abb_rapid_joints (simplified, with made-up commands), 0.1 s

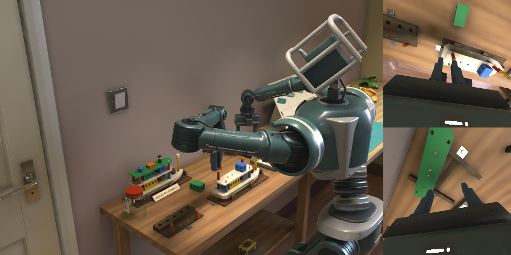R joints 100 39 -115 79 -79 73 -104, 545 -259 71, 1 0 -100, -65 -76 -1, 68. L joints 108 51 -106 124 99 -82 75, 371 183 144, 1 -1 -100, 8 -100 1, 20. Torso joints 352. Base. Camera -479 1213 817, 64 -68 -36, -73 -68 -2
T_ROB_R: MoveAbsJ [100.0,39.4,-115.2,78.8,-78.6,72.9,-103.6], v10, fine, tool0;
T_ROB_R: g_MoveTo 67.6;
T_ROB_L: MoveAbsJ [108.3,51.3,-105.7,123.7,98.6,-82.1,75.0], v10, fine, tool0;
T_ROB_L: g_MoveTo 20.3;
Set_torso [351.6];
Set_base [0.0,0.0,0.0];

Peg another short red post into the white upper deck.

T_ROB_L: MoveAbsJ [110.1,57.1,-108.3,125.8,97.8,-82.3,79.3], v300, fine, tool0;
T_ROB_L: g_MoveTo 24.1;
Set_base [-0.1,0.0,0.0];
